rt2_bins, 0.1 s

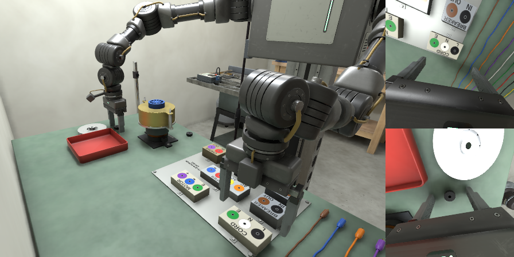R 510 -531 874, 0 0 -100, -9 -100 0, 76. L 641 153 959, 0 0 -100, 0 100 0, 110. Base. Camera 956 278 1253, -69 -60 -40, -67 74 3

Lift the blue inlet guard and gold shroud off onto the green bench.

0 128 128 134 128 128 128 78 128 128 128 128 128 128 0 128 128 128
